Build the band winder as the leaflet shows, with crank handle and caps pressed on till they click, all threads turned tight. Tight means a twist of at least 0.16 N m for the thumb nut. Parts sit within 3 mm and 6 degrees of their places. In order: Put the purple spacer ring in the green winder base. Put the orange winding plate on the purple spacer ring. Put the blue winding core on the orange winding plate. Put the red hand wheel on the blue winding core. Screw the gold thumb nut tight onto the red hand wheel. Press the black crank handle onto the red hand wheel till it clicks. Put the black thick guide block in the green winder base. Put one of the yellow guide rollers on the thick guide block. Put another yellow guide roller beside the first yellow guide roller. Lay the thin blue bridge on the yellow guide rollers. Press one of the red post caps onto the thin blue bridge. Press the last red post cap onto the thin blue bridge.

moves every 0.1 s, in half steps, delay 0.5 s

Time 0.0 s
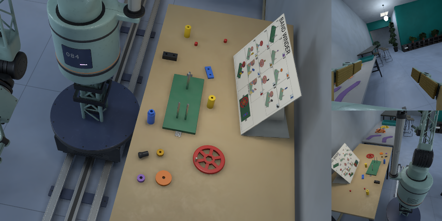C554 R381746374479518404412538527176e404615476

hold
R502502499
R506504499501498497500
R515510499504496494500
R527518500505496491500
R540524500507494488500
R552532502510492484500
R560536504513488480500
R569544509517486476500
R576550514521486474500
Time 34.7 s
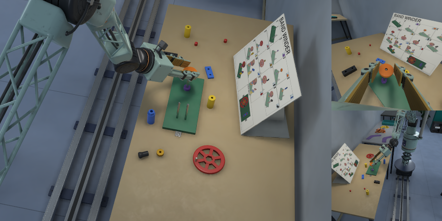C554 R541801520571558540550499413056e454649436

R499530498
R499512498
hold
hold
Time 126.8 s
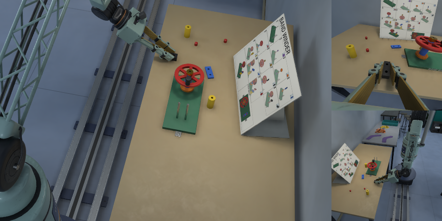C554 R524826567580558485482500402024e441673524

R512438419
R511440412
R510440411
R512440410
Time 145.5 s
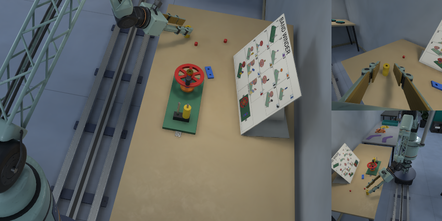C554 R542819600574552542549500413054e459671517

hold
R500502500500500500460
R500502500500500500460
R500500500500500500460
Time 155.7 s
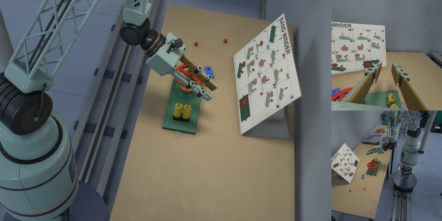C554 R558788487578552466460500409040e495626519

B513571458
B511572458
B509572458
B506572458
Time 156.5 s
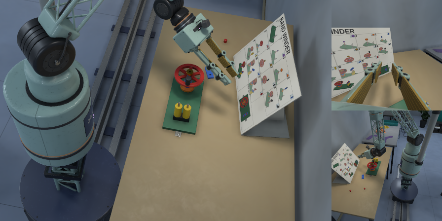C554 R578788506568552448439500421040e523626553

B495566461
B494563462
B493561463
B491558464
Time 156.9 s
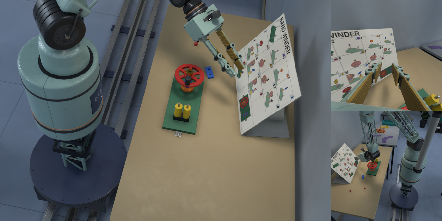C554 R585788516561552440429500429040e536626569

B489554466
B489551468
B489547470
B489544472
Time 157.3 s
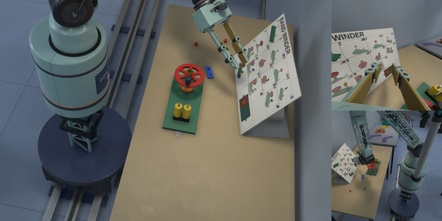C554 R588788524553552433422500438040e545626583

B489540475
B489535477
B489531479
B490527481
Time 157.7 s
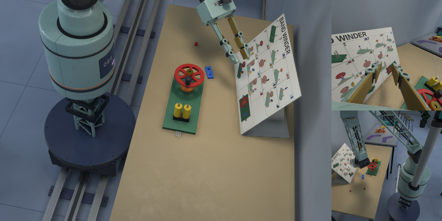C554 R589788531547552428416500445040e550626591

B492524484
B493520487
B494515489
B495511492
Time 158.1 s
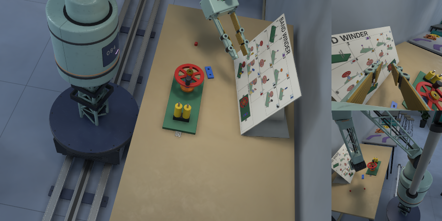C554 R589788536541552425412500452040e555626599

B497507495
hold
hold
hold
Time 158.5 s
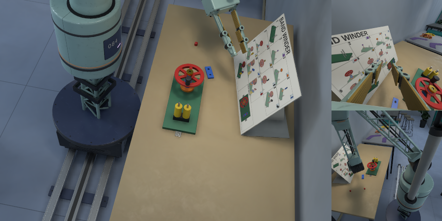C554 R589788539537552423410500457040e558626605

hold
hold
hold
R492512506501502502512
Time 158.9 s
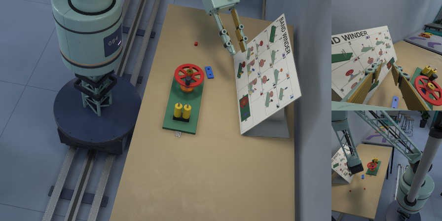C554 R589788540536552422409500458040e559626606

R480526514503506501500
R466546526505512502500
R453564536508518503500
R445576542511520504500
R443578543512520506500
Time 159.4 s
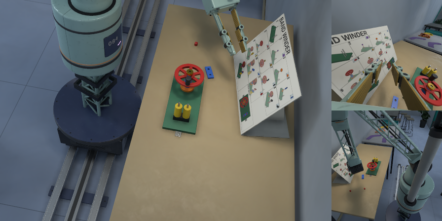C554 R588788540536552422409500458040e559626606

R442576541512520506500
R446574540512520506500
R458556532511516504500
R472536520508512503500
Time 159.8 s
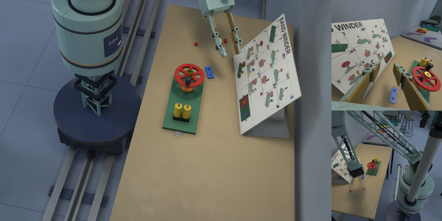C554 R580799546529555422406501466052e566636615

R486516509506506504500
R496506502
hold
hold
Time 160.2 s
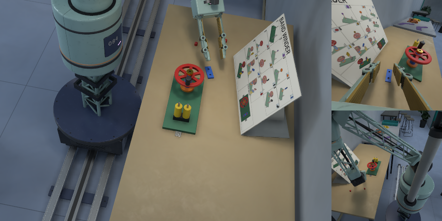C554 R569814555517560422402501479052e573648625

hold
R500510491
R504522480
R507534468503502501500
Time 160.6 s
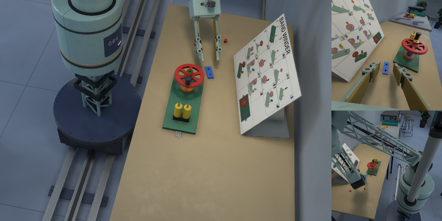C554 R566818556514562423402500483052e573648625

R507540463
R506536471
R503524483
R501510493
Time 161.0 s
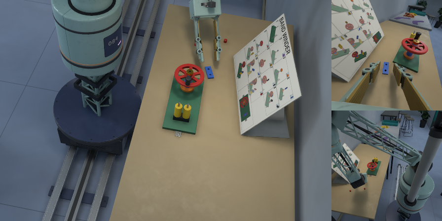C554 R566819555513563423402500483052e575650623

hold
hold
hold
hold
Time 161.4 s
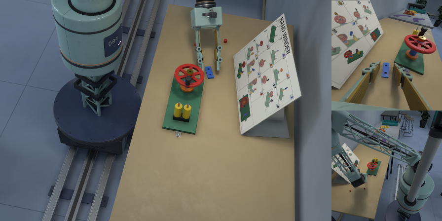C554 R568827548512564424401499484052e581657616

R500500500500500500460
R500500500500500500460
R500500500500500500460
R500500500500500500460
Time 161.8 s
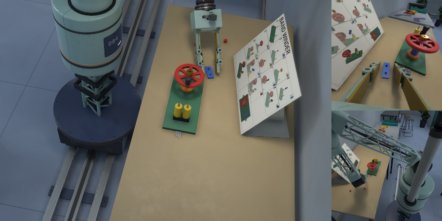C554 R568827548513564424401500483052e581658616

R500500500500500500469
hold
hold
hold
R500486500
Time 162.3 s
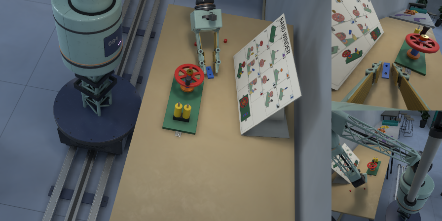C554 R568827548513564424401500483025e581658616

R503470496
R521450483
R542438467
R554430456
R558430454
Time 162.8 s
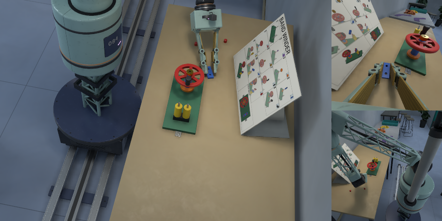C554 R568827548513564424401500483024e581657616

R561430452
R561430452
R560432453
R555440458
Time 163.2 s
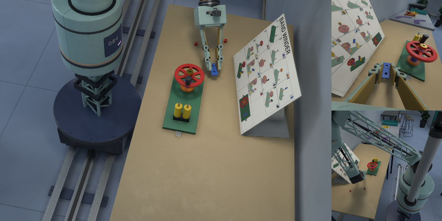C554 R573816543512564424401499484024e572641606

R542454468
R525470479
R511486490
R504496498
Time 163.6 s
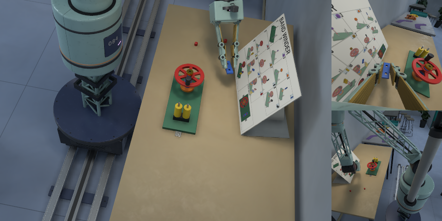C554 R585803534511565425401499484024e563630598

hold
hold
hold
hold
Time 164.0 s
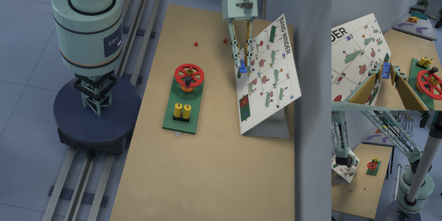C554 R594792527512565425401500484024e556623591

B500499501
B501497502
B503493505
B505489507
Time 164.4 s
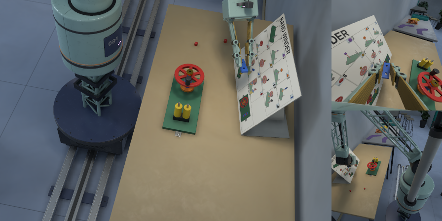C554 R594792527513564424401500483024e557623592

B506486510
B507483512
B508479515
B510475517
B511471520
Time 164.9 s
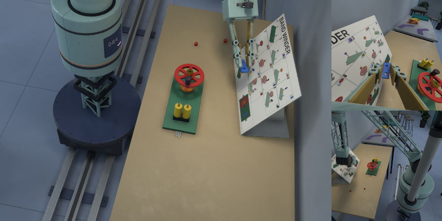C554 R595792526514564424402500482024e556623591

B511468522
B512464524
B513461526
B513457528
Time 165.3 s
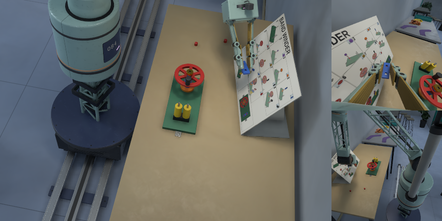C554 R596792524517564425402500478024e555623587

B513454530
B513450532
B513446533
B512443535
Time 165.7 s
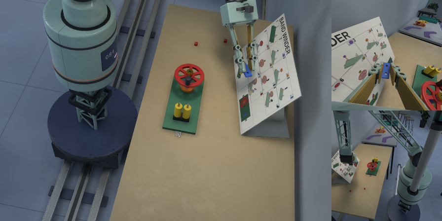C554 R597792520522564426404500471024e552623580

B511440536
B510438538
B508435539
B507433540
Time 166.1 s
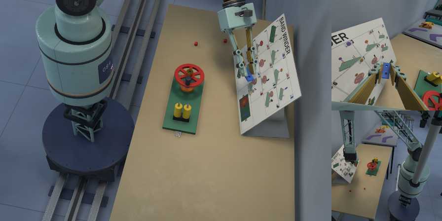C554 R597792515529564428407500463024e546623570

B505431541
B502429541
B501428541
B499427542
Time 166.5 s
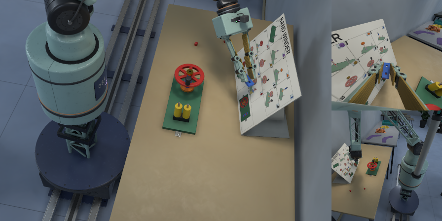C554 R595792507536564432412500453024e538623557

B496427542
B494427543
B492428543
B489428542
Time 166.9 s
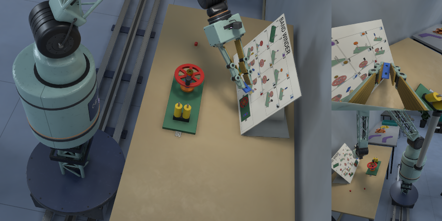C554 R590792499545564437419500442024e528623541

B487429542
B485431541
B483433540
B482435539
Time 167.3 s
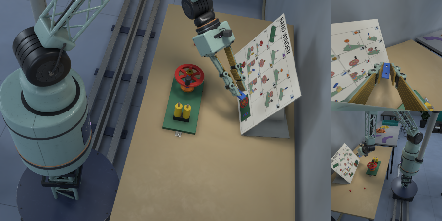C554 R583792490552564443426500432024e516623524

B481438539
B480441538
B479444536
B478447534
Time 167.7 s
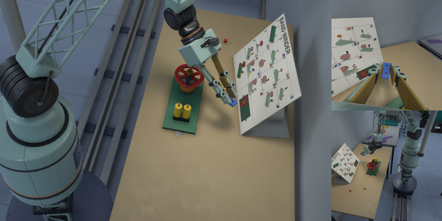C554 R572792481559564450435500424024e502623507

B478450533
B478454532
B478457530
B479460528
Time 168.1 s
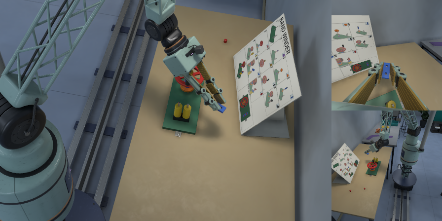C554 R561792473564564457444500417024e488623490

B480464526
B481468524
B483472522
B484475519
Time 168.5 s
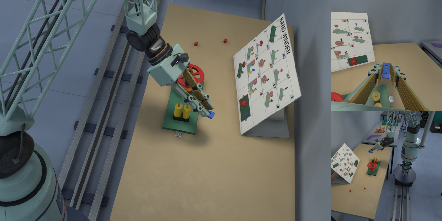C554 R550792467568564463453500412024e476623477

B486478517
B488481515
B489485512
B491489510
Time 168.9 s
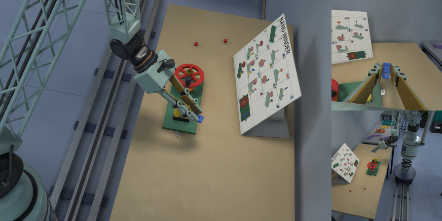C554 R541792461570564469459500409024e466623466

B494491507
B496494505
hold
hold
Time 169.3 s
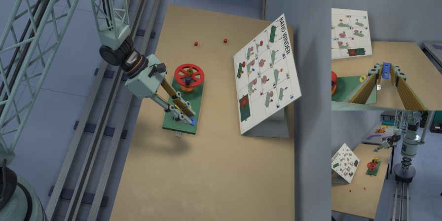C554 R535792458572564472463500407024e460623459

hold
hold
hold
hold
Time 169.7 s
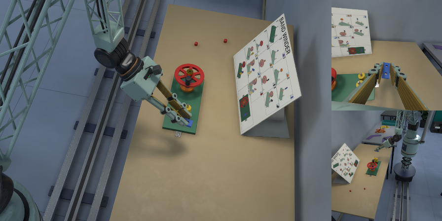C554 R532792457572564473465500406024e457623457

R500502513500498500500
R503504530500494500500
R505508556500490500500
R506512577500484500500
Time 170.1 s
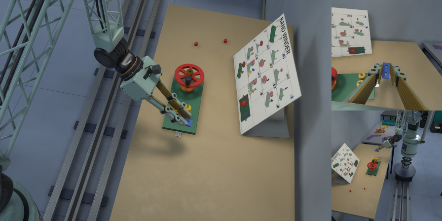C554 R532792457572564473465500406024e457623457

R506514586500482500500
R507514583502480499500
R505510566502484499500
R502506541502488499500
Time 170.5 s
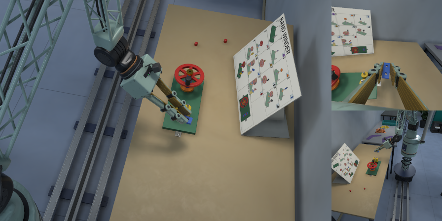C554 R533793464573564475468500405024e456625459

R502502519
R500500504
hold
hold
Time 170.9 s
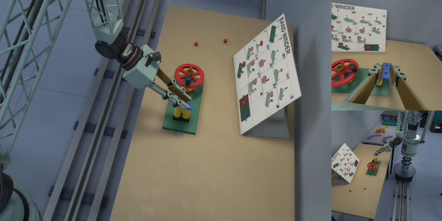C554 R534796480575563483479499402024e454629465

hold
hold
hold
hold
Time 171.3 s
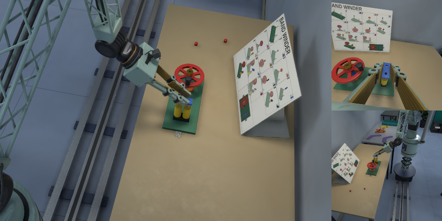C554 R534796483576564486482499402024e454629465

R503508501
R503514501501500502500
R503518501
R499516498
R500522500
R500524500
R500522500
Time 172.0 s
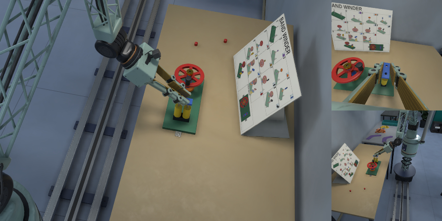C554 R534797483576564486482499402024e455630466

R500516500
R500508500
hold
hold
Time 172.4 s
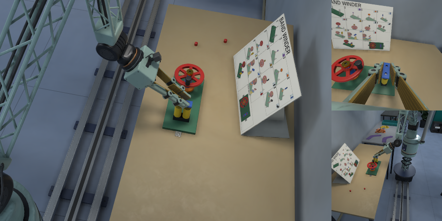C554 R534802483575564486482500402024e457634469

hold
R500502500500500500513
hold
hold
